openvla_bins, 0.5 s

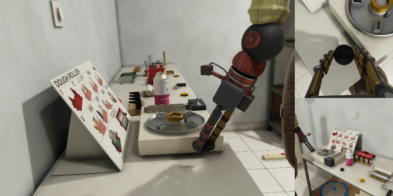R 151 107 651, -32 81 50, 56 -26 78, 57. Base. Camera 371, -7 -96 -27

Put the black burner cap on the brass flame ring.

110 76 157 132 193 145 96 128 128 128
